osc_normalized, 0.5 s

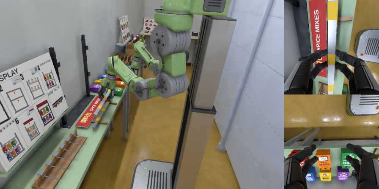R 329 -460 120, 17 0 -99, 0 100 0, 79, tips 18 -48 147, 18 47 147, -18 47 147, -18 -47 147. L 443 -97 111, 26 0 -96, -96 -2 -26, 14, tips 18 14 146, 18 -15 146, -18 -15 146, -18 14 146. Base. Camera 97 903 698, 10 -88 -47, -99 -14 6

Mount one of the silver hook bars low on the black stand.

[0.000, 0.000, 0.000, 0.000, 0.000, 0.000, -0.25, 0.000, 0.000, 0.000, 0.000, 0.000, 0.000, 0.000, 0.000, 0.000, 0.000, 0.000, 0.000, 0.253, -0.010, 0.225, 0.014, -0.568, -0.013, 1.00, 0.000, 0.000, 0.000, 0.000, 0.000, 0.000, 0.000, 0.000, 0.000, 0.000, 0.000, 0.000, 0.000, 0.000, 0.000]
